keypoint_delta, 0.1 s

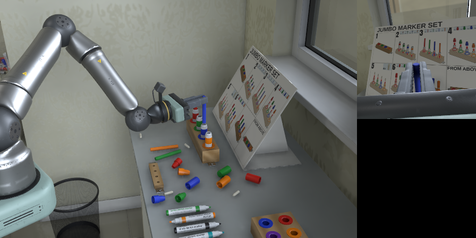R 62 577 1261, 89 -7 44, 44 0 -90, 10. Base. Camera 763, -1 46 89, 100 2 0

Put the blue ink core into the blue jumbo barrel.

R499505500505500490496500508 B500500500
